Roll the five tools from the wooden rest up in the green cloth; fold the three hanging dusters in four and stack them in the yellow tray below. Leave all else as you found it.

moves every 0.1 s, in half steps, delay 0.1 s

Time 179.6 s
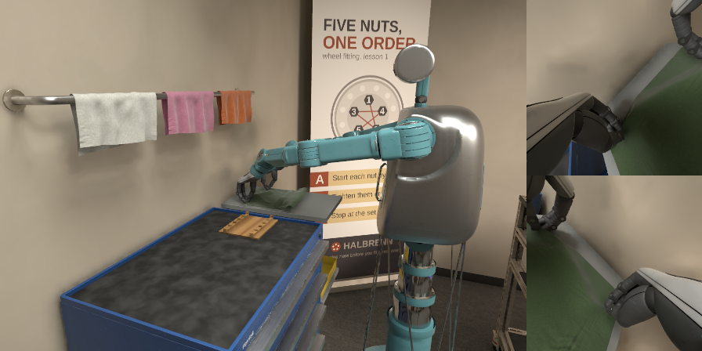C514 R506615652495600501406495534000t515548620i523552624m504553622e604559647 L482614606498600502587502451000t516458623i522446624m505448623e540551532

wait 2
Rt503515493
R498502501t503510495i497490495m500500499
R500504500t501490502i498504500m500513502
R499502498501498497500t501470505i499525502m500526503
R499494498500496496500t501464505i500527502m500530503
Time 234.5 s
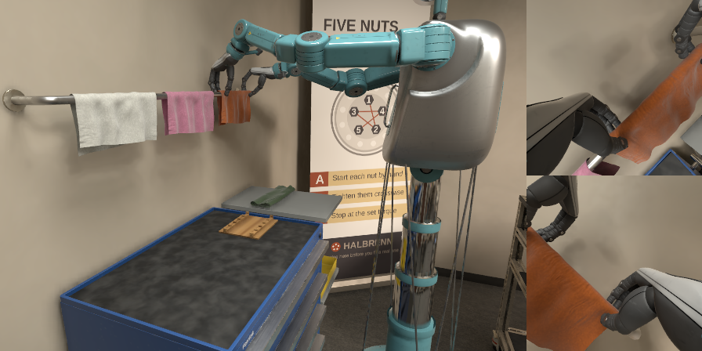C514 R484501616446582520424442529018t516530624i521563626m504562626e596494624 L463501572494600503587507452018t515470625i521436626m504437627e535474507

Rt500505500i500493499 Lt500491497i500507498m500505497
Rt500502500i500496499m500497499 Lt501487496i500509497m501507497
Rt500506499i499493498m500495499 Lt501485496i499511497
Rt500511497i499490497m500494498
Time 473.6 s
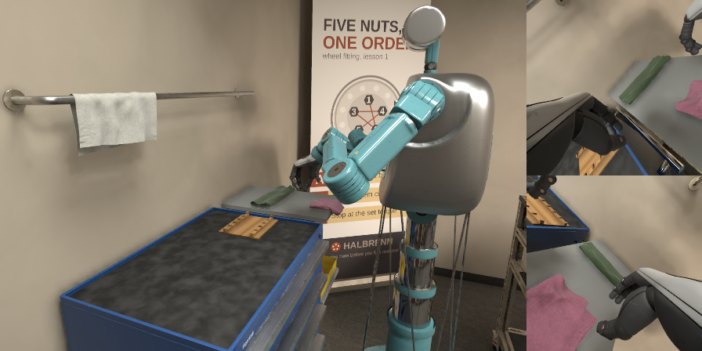C514 R568594615489599504407488534045t515517625i521576625m504577625e658574637 L535586556491599506580511441009t515465624i521441626m504441625e553557467

R505490515502496504500
hold
R501500502
hold
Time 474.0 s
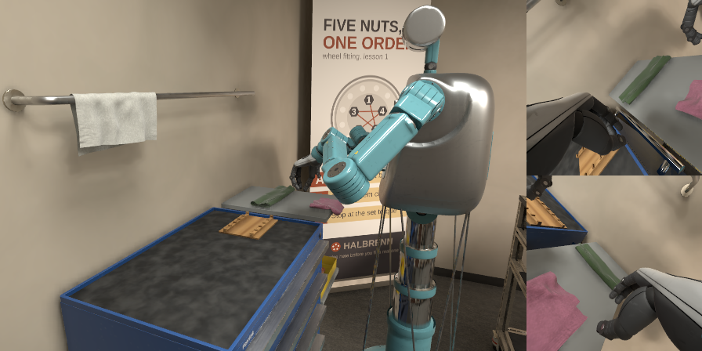C514 R568592618487599505406486532045t515517625i521576625m504577625e660572639 L535586556491599506580511441009t515465624i521441626m504441625e553557467

hold
B499499500
B493494501
B484485503
B473475505
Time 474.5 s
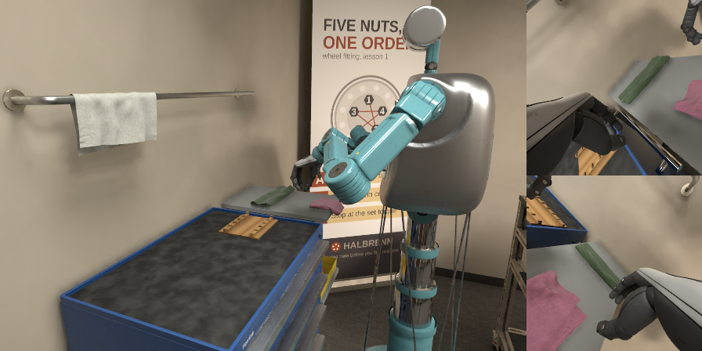C514 R571593619487599505406486531045t515517625i521576625m504577625e663572640 L538586557492599506580510441009t515465624i521441626m504441625e557557468

L508496503501502502500 B465467506
B460461507
L502500499500500500500 B457459507
B457459508
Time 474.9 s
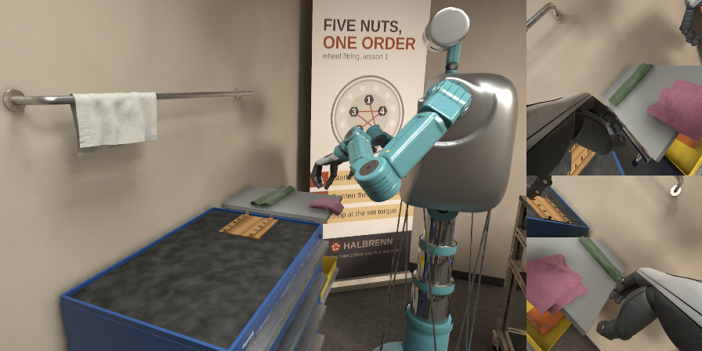C514 R593593624487599505406486530045t515517625i521576625m504577625e684572647 L561586562491599506581511442009t515465624i521441626m504441625e581557472

B459461507
B464466506
B472473505
B481482504
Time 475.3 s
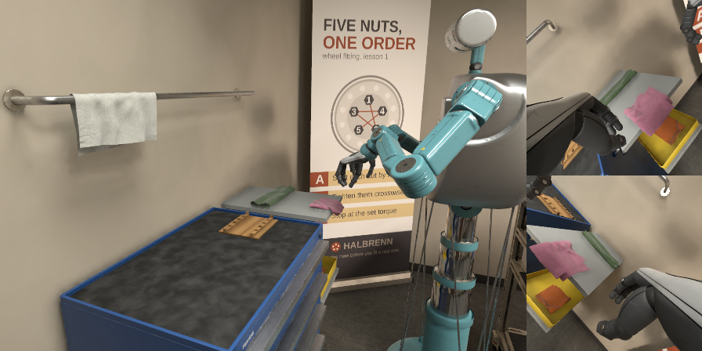C514 R613592630486599504405486528045t515517625i521576625m504577625e703572654 L583586566491599506582511444009t515465624i521441626m504441625e604557477

B491492502
hold
hold
hold
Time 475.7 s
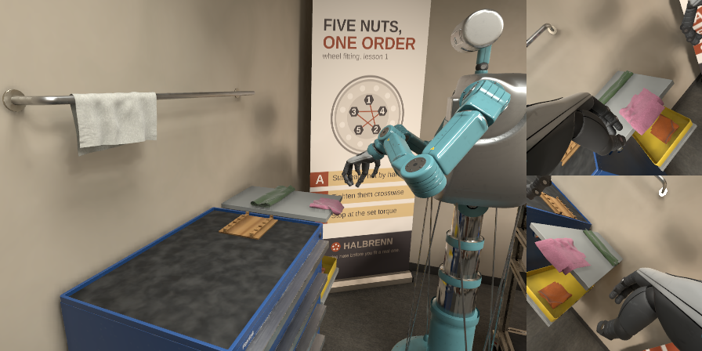C514 R615593630487599504405486527045t515517625i521576625m504577625e705572655 L585586566491599506582511444009t515465624i521441626m504441625e607557478

hold
hold
hold
hold
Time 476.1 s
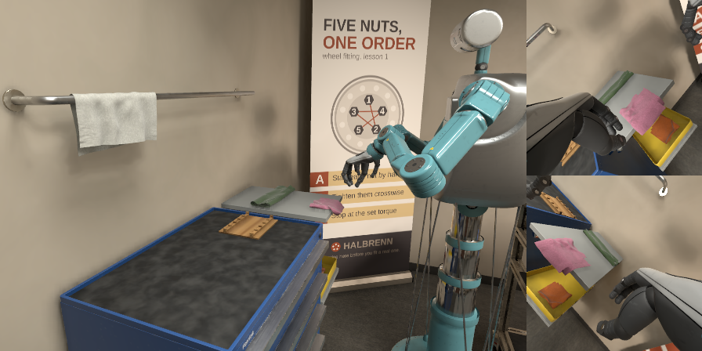C514 R615593630487599504405486527045t515517625i521576625m504577625e705572655 L585586566491599506582511444009t515465624i521441626m504441625e607557478

Re503506492
Re507520466
Re510534440
Re511538427
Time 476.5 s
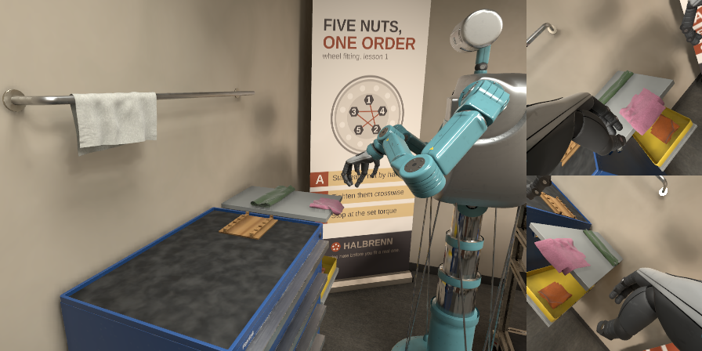C514 R615592630487599504405486527045t515517625i521576625m504577625e707576649 L585586567491599506582511444009t515465624i521441626m504441625e607557478

Re508534422
Re506530416
Re502524413
Re497520411
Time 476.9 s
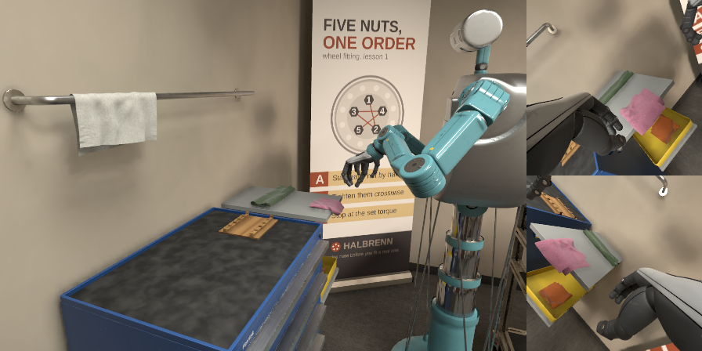C514 R615593630487599504405486527045t515517625i521576625m504577625e708583632 L585586567491599506582511444009t515465624i521441626m504441625e607557478

Rt500498500i500502500m500502500e494514415 Lt500502500i500498500m500498500
R498502496499500503500t500493500i500508500m500507500 L500502500501500502500t500508500i500492500m500493500
R497502493498500505500t500492500m500507500 L501504502503500503500t500513500i500487500m500487500
R493508485495498509500t500494500e517498512 L503510503507500506500t500517500i500483500m500484500
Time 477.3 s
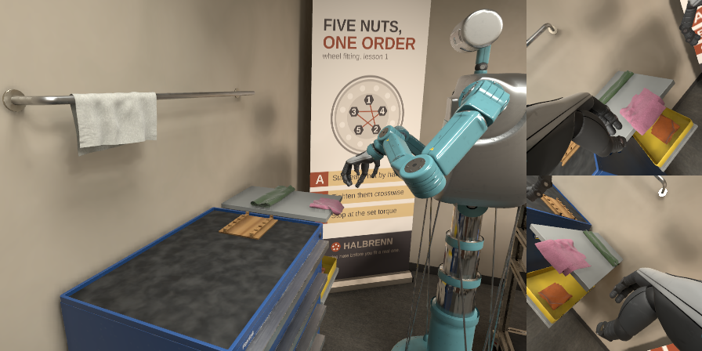C514 R615593629485599503405485527055t515512625i521582626m504582626e708585620 L585586567490599507582512444022t515471624i521435626m504434625e607557478

R489510476493498514500e525498526 L503514503510498507500t500518500i500482500m500482500
R488514468491498519500e533496525 L504520505513498509500t500514500i500487500m500487500
R485518461488496523500e537496518 L505524506517498512500m500492500
R482520455486494526500e535496515 L507528506517498514500i500497500
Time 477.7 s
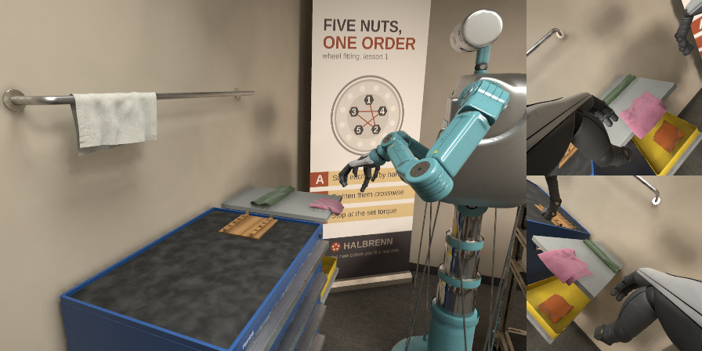C514 R611596623472596497407474527060t515509625i521584625m504584625e714584625 L586590568483597516582523447057t515489625i521417626m504417625e612560474

R481522454484494527500e533496509 L507530506520498515500
R481522454484496527500e529498496 L505530506520498515500
R480522452484496527500e525498478 L505530506520498515500
R480522452485494529500e521500460 L507530506520498515500
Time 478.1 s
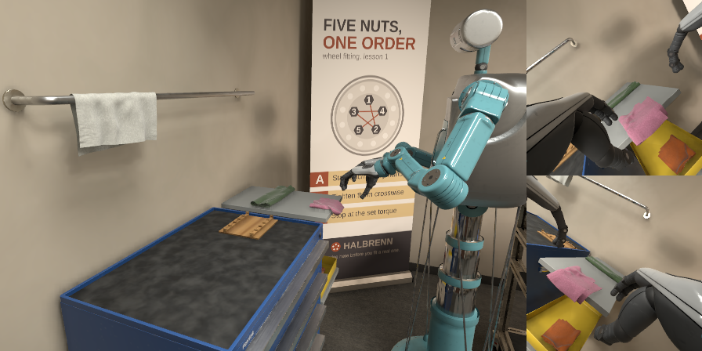C514 R607600612455588485413460527060t515509625i521584625m504584625e720583624 L586596570473592529579538453060t515490624i521416626m504416625e620564470

R480522452485494529500 L507530506518498516500
R481522454485496529500 L507532506518498516500
R479522454486496528500 L506530508520500515500
R480524456488496527500 L505532506521500517500
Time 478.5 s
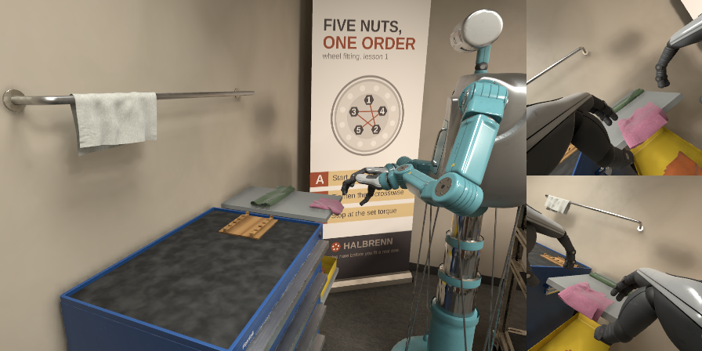C514 R602604602439575474422445529060t515509625i521584625m504584625e722584615 L588602572463583541575553460060t515490624i521416626m504416625e629568469

R482526460489494529500 L504532505519498518500
R485528467493496529500 L504534505517498519500
R489530476497496528500 L504536505516498521500
R493536484503498527500 L503540501516500526500e527520521
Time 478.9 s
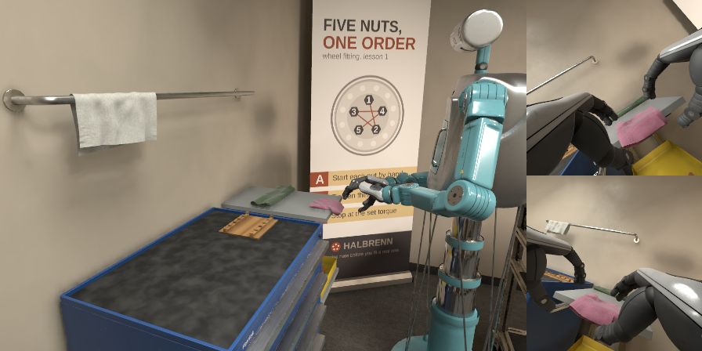C514 R598610594426559469433432530060t515509625i521584625m504584625e719584610 L588609573451571550567568469060t515490624i521416626m504416625e638573471

R494538492509498529500 L501542502514500527500
R497538497511498528500 L499538503512500527500
R497538499512500526500 L501536502512500526500
R500532500510500522500 L500532500510500522500
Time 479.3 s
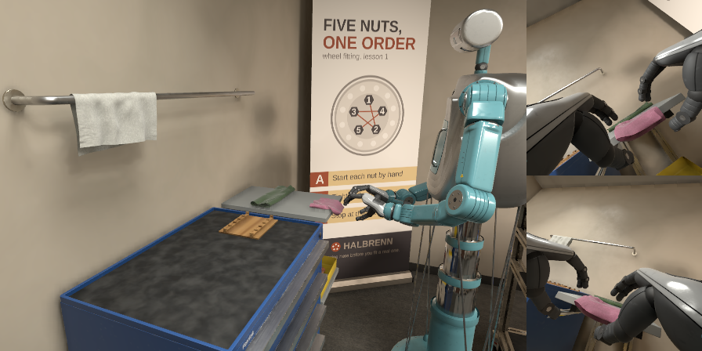C514 R597617593415545472448418524060t515509625i521584625m504584625e712584608 L588617573439556557552582476060t515490624i521416626m504416625e640577477

R500526500508500518500e463502510 L498526501508500518500
R500518500506500513500e469500514 L501518502506500513500
R498512501503500507500e479500512 L501512502504502509500
R500504500
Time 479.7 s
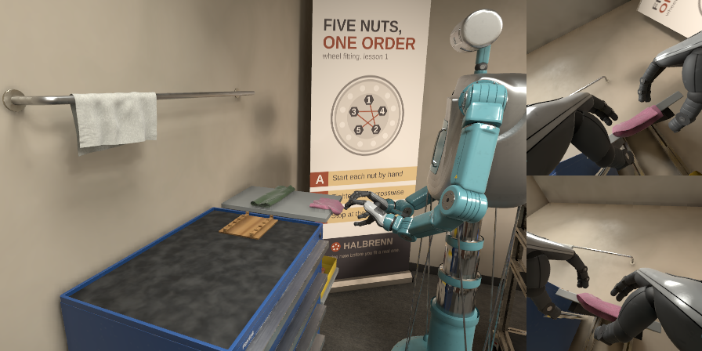C514 R597621594411537474457412520060t515509625i521584625m504584625e706584609 L588621574434546560543588480060t515490624i521416626m504416625e639579483

R500502500 L500502500
hold
hold
hold
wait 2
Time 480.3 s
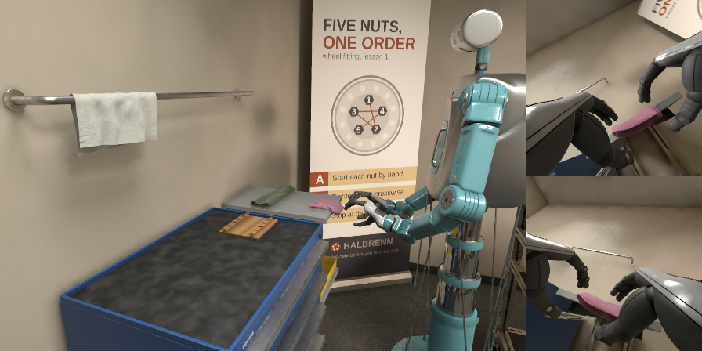C514 R597621594411537474457412520060t515509625i521584625m504584625e706585610 L588621574434546560542588480060t515490624i521416626m504416625e639579483

L497502499
hold
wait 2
R495500502t500499500i500501500m500501500 L496498502t501501500i500499500m500499500
R488498503 L492498506
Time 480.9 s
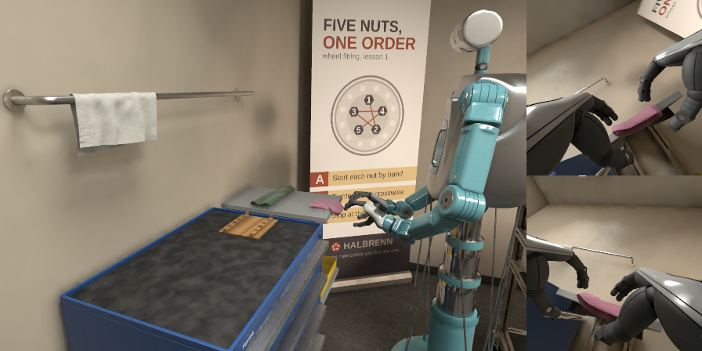C514 R596621594411537474457412520060t515509625i521584625m504584625e705585610 L587621574434546560542588480060t515491624i521416626m504416625e639579483

R479498507e478498514 L481496511
R472496511i500501500m500501500e472498517 L473496514502498499500t500501500
R468496512e469498514 L470496516
R466496513e466496513 L470496516
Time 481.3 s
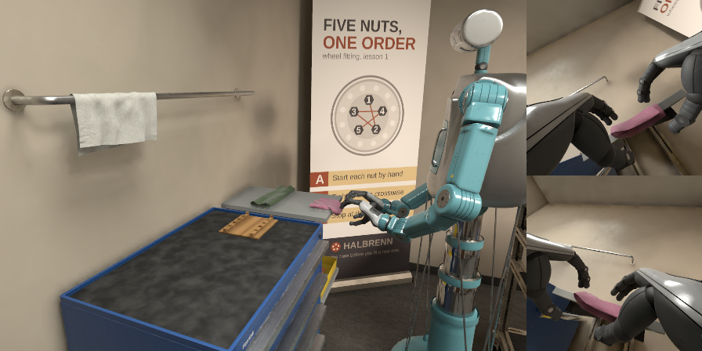C514 R591621596411537474457412520062t515509625i521585625m504585625e700584612 L582621577434545560543588481062t515491625i521415626m504415625e637579486

R466496513e464494516 L468494517
R466496511503500501500e465494514 L470496516
R468498512e465494514 L469496514
R470498511500500500500e465492514 L469498514
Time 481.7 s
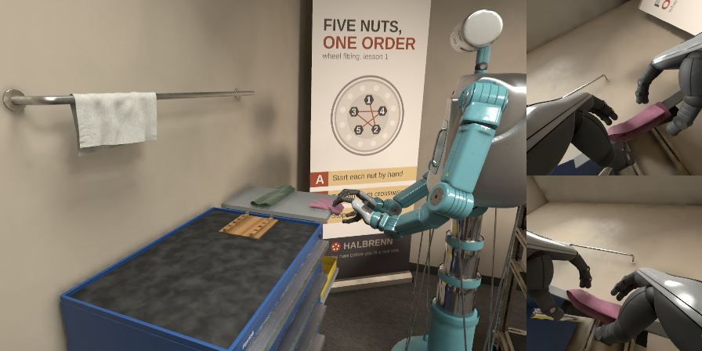C514 R584620598411537474458411519062t515508625i521585625m504585625e692583616 L576620580434545560543588481062t515492625i521415626m504415625e633579490

R469496514e464488516 L470496516
R469498514e461488515 L472498515
R472500515e460486514 L471498513
R473498512e461484511 L473500512
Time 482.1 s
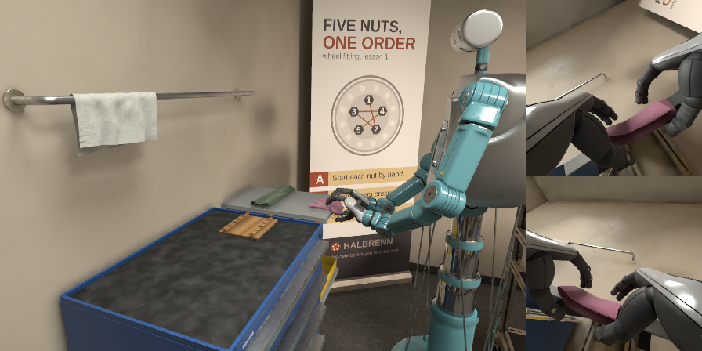C514 R578620601411537474458411520062t515508625i521585625m504585625e684580619 L569619583434545560543588481062t515492625i521415626m504415625e630578494

R474496512e468486508 L476498511
R480494509e476490506 L482496508
R489492505e493496508 L487492506
R496490502 L496490502
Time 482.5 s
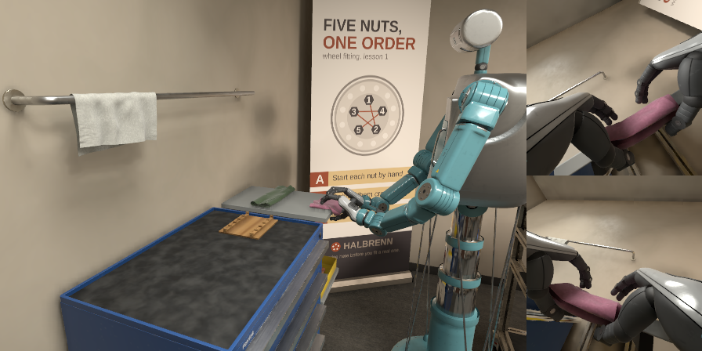C514 R573618603411537474458412520062t515508625i521585625m504585625e679578620 L565618585434545560543588481062t515492625i521415626m504415625e628578497

R504492498 L504490498
R507494497 L508492494
R511494495 L510494493
R513494494 L511494495
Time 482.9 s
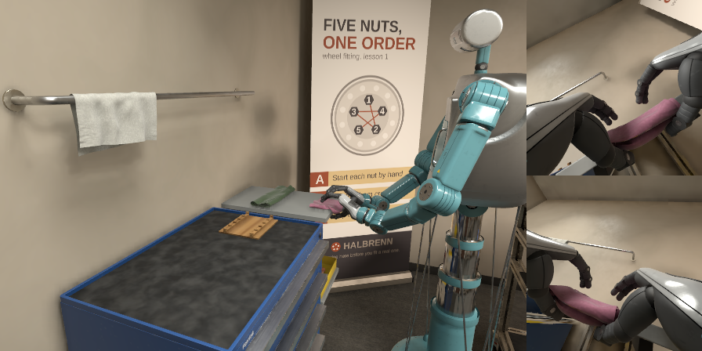C514 R575617602411537474458412520062t515508625i521585625m504585625e682579621 L566617584434545559543588481062t515492625i521415626m504415625e629578494

R511494495 L511494495
R510494498 L509494496
R508492499 L507492497
R507488497 L507490497
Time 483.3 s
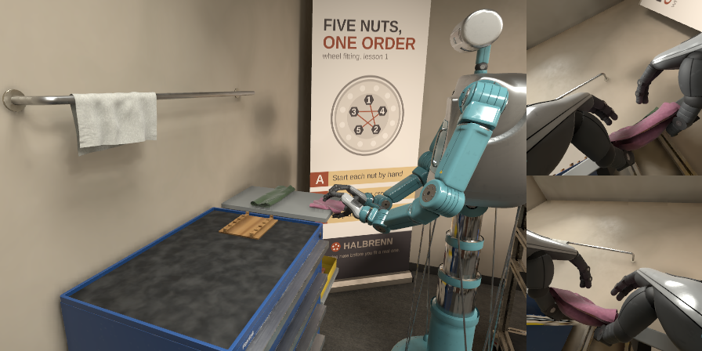C514 R577615602411537474458412520062t515508625i521585625m504585625e687581622 L568615583434545559543588481062t515492625i521415626m504415625e630578492

R506488495 L507488497
R505488498 L505488498
R504488498 L504488498
R504488498 L504488498
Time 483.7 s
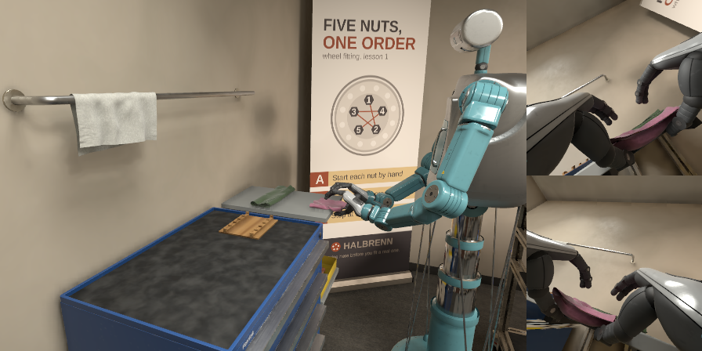C514 R578613601411537474458412520062t515508625i521585625m504585625e690582623 L570613583434545559543588481062t515492625i521415626m504415625e630577490

R502490499 L502490499
L500494500
R500498500
hold
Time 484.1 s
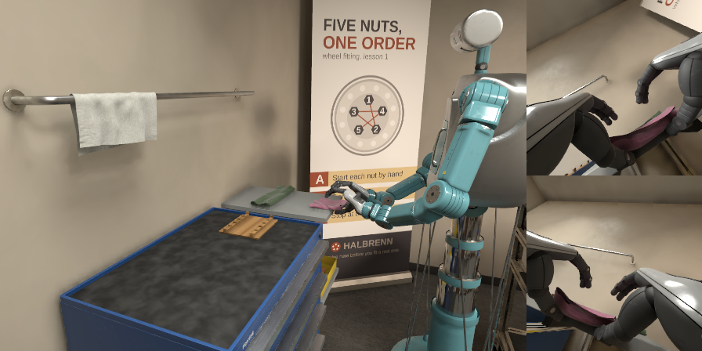C514 R578611601411537474458412520062t515508625i521585625m504585625e691582623 L570611583434545560543588481062t515492625i521415626m504415625e630577489

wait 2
R502500499i500499500m500499500 L502500499t500499500m500501500
R502502499t500503500i500498500 L502502499t500497500i500501500
R502504499t501511499i500492499m500496499 L504504498t500488499i500507499m500504499
R504504498t500504500i500496500m500495500 Lt500496500i500504500m500505500
Rt500503500i500496500m500495500 L502504499t500497500i500505500m500505500
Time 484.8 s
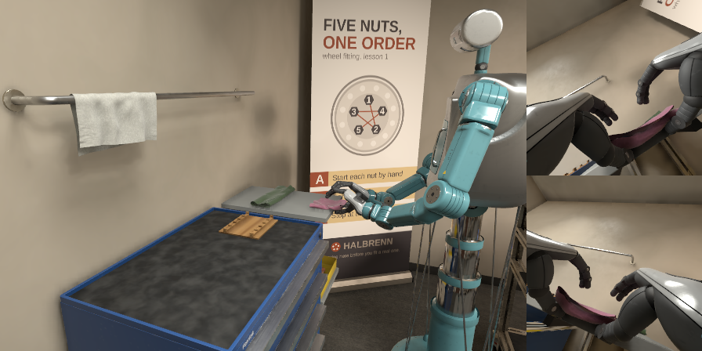C514 R579612601411537474458412520051t515515624i521580625m504582625e691582623 L570612582434545560543588481050t515484624i521420625m504418625e631577489

R504502498t500505500i500496500m500498500 L502504499t500496500i500504500m500502500
R502502499t501514498i500491499m500496499 Lt501486498i500509499m500503500
R502504499t500503500i500496500m500496500 L504502498t500497500i500504500m500504500
R502504499t499500500m500496500 L504504498t499500500i500502500
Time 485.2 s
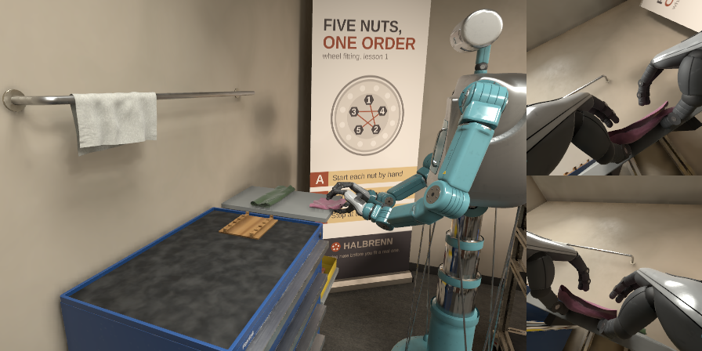C514 R579613601411537474458412520037t516523624i521573625m504577625e692582623 L571612582434545560543588481037t516477623i521427625m504422625e631577489

R503504497t499499500i500500501m500500501 Lt499500500i500501500m500501500
Rt500509499i500495500m500499500 L502504499t500491499i500506499m500501500
R504502498t500503500i500496500m500496500 Lt500497500i500504500m500504500
R504502498t500501501i500497500m500495500 L504504500
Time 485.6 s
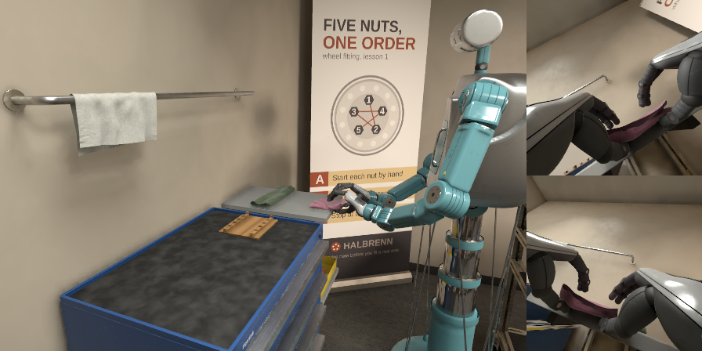C514 R580613600411537474458412520033t515526624i521571625m504575625e692582622 L571613582434545560543588481031t515474623i521430625m504425625e631578489

R502504499t500500501i500497500m500495500 Lt500500501i500502501m500504501
R502504499m500495500 L502504499m500504500
R502502499t500503500m500499500 L501504497t500497500i500504500m500505500
R504502498t501511497i500493498m500496499 L502504499t500497500m500505500
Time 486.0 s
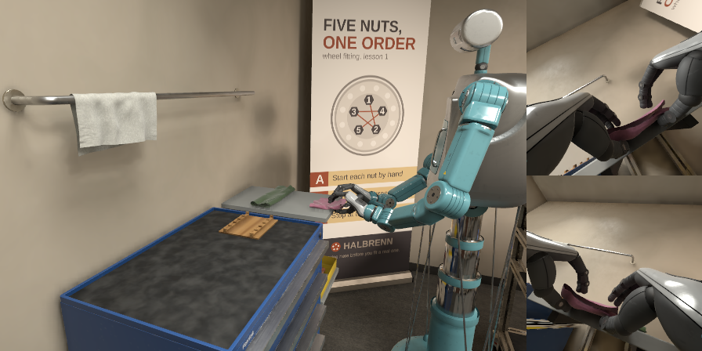C514 R580614600411537474458412520028t515525625i521568625m504569625e692582622 L572614582434545560543588481028t515474624i521432626m504430625e631578489

R504502498t500505500i500496500m500496500 L504504498t500495499i500504499m500501500
R502504499i500497500 Lt501487497i500509498m500503499
R502504499t499500501i500499501m500496501 L502502499t500497500i500504500m500505500
R502502499t500502500i500497500m500496500 L502504499t500499501i500502501
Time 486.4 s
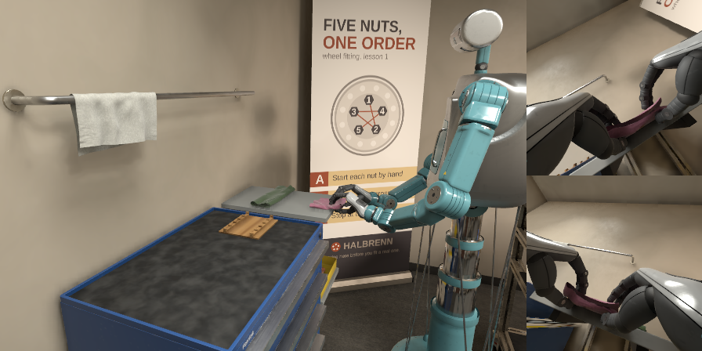C514 R581615600411537474458412520019t515531624i521564625m504565625e692582622 L572614581434545560543588481013t516465623i521440624m504435625e632578489

R504504498t500504500i500496500m500495500 L504504498t499502501i500501501m500504500
Rt500502500i500498500m500497500 L504502498t500499501i500503500m500505500
R504502498t500506498i500497499m500498499 L502502499t500495499i500504499m500502499
R502502499t500501500i500499500m500498500 L502504499t501485495i499510496m500505498
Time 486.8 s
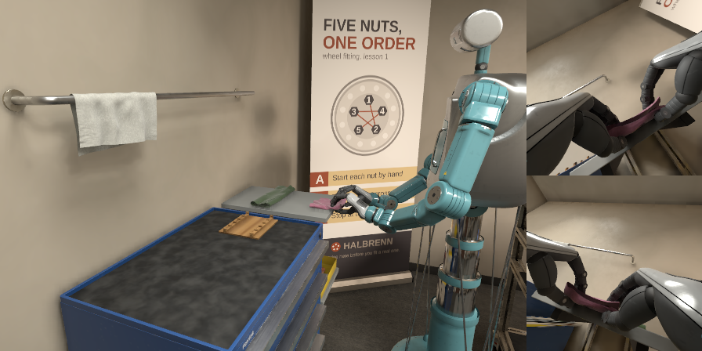C514 R581615599411537474458412520012t515534624i521560625m504561625e692582622 L573615581434545560543588481011t515466624i521441625m504440625e632578489

R502504499t500503500i500496500m500495500 L502504499t502476491i499516494m500508497
R502502499i500498501 L502504499t503478490i499514494m500508497
R504502498t500503500i500496500m500495500 L502504499t502481492
Rt500504500i500496500m500495500 L502502499t502481491i499514494
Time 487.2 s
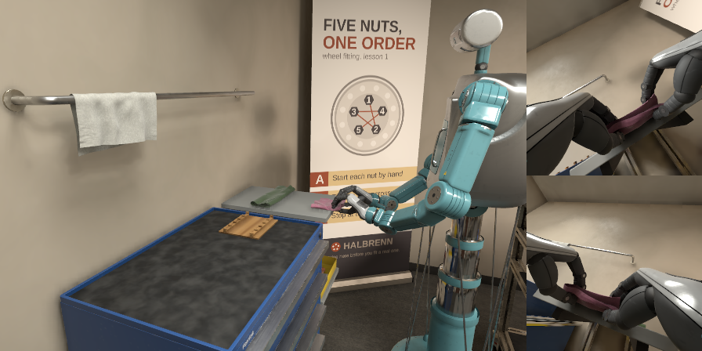C514 R582616599411537474458412520005t515537624i521557625m504556625e692582622 L573616581434545560543588481000t516459622i520444624m504445623e632578489

Ri500495500m500495500 Lt502480491m501505498
Rt500504500i500495500m500494499 Li500515494
Rt500505500i500494500m500493499
Rt500506500i500494499m500498499 Li500516494m500505498
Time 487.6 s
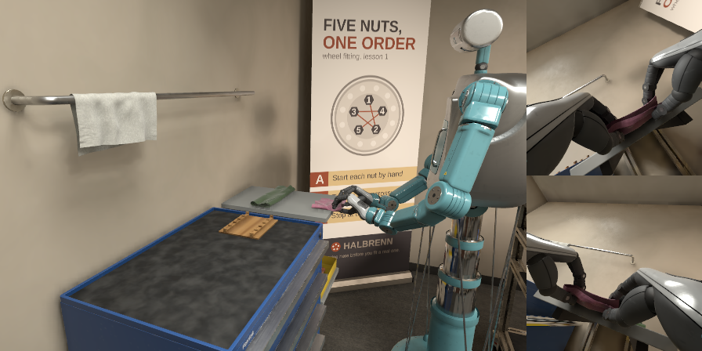C514 R582616599411537474458411520002t515537625i521554626m504554627e693582621 L573616581434545560543588481000t516459622i521444624m505445623e632578489

Rt500504499i500494499m500497499 Lt502479491
Rt501516494i499490496m500492496
Rt502526489i498483492m501488494 Li498516493m500506498
Rt503534485i498481491m501486493 Lt502478490
